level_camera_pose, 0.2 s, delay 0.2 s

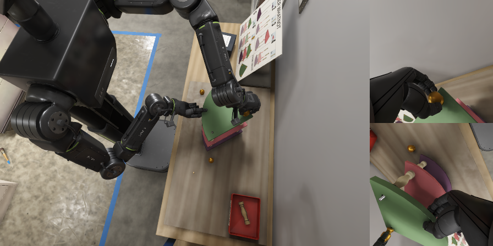R 21 705 303, 100 -3 8, 3 100 8, 7, tips 13 31 103, 20 50 105, 5 52 105, -9 36 47, -18 35 43. L 177 673 279, 0 100 0, -97 0 -26, 20, tips 13 -23 104, 20 -55 105, 5 -56 104, -9 -36 47, -18 -35 43. Base. Camera 941, -8 94 34, 100 8 0
R505676326600497508503600508007t500500500i500500500m500500500r500500500l500500500 L544668320500600500403500474020t500500500i500500500m500500500r500500500l500500500 B500500500

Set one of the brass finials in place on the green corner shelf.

R505676326600497508503600508000t503516493i499492497m500492496r500499500 L544669320500600499425500566005t501490497i499505499m500503499r500501500l500501501
